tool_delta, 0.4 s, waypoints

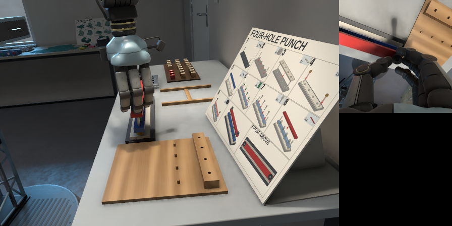R -114 244 644, 0 100 0, 35 0 -94, 23, tips 0 -19 174, 30 10 174, 0 27 179, -30 10 174. Base. Camera 360, -3 40 91, 100 8 0

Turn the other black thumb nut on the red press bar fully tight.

R503502499500500518484t500518493i500499500m500480494r500499499
